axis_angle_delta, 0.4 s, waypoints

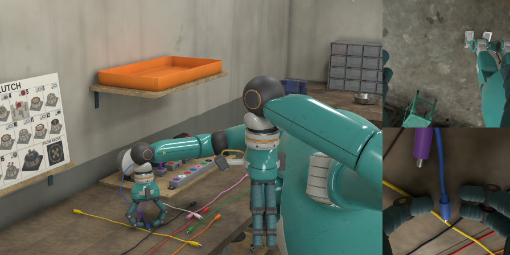R 488 -283 1, -7 15 -99, -96 -30 2, 26, tips 0 -22 129, 12 21 130, -12 21 130. L 232 371 325, 0 0 -100, 0 -100 0, 126, tips 0 75 145, 12 -74 147, -12 -74 147. Base. Camera 362 1279 752, -1 -96 -26, -100 1 0

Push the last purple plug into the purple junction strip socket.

right position: 0.0 0.0 -0.2; rotation: 0.14 -0.02 0.99 0.5; gripper: 1.7; thumb: 0.0 0.4 0.0; index: 0.0 -0.4 0.1; middle: 0.0 -0.5 0.0
left position: 0.1 -0.1 0.0; rotation: -0.02 0.89 0.46 0.1
base: 0.1 0.0 0.0
